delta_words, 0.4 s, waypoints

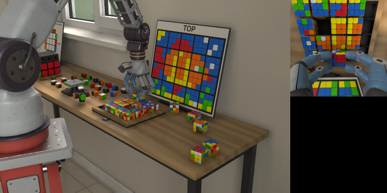R -35 445 1247, 0 100 1, -67 -1 74, 29, tips 18 -22 130, 18 22 130, -18 22 130, -18 -22 131. Base. Camera 1286, -1 34 94, 100 2 0

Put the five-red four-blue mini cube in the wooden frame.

R down 21 tipaway 0 close 2t500500499i500500500m500500500r500501499
